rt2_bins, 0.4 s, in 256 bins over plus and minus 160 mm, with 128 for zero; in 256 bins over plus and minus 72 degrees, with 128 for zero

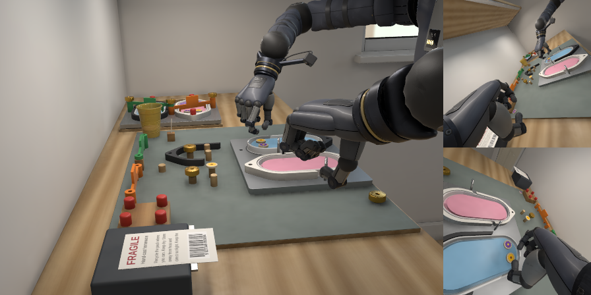R 506 -77 56, 0 1 -100, 64 77 1, 13, tips 18 27 106, 18 67 108, 6 44 68, -10 41 59, -22 40 54. L 520 370 145, 19 -36 -91, -43 81 -40, 13, tips 17 -27 106, 18 -66 107, 6 -44 74, -10 -40 66, -21 -39 60. Base. Camera 682 869 360, -8 -94 -33, -99 10 -3

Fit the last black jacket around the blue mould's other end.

0 128 128 160 128 128 128 221 127 128 128 128 127 127 128 128 131 128 128 130 129 128 130 128 128 128 128 128 128 219 128 128 128 128 128 128 128 128 128 128 128 128 128 128 128 128 128 128
